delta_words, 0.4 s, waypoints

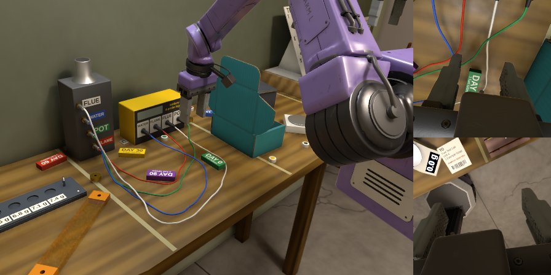R 556 166 1142, 0 100 0, 86 0 51, 94. L -8 400 875, -7 99 8, 70 -1 72, 50. Base. Camera 510, 3 47 88, 100 -7 0

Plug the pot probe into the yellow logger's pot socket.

R right 0 L right 6 up 7 near 20 tipaway 0 B500500500
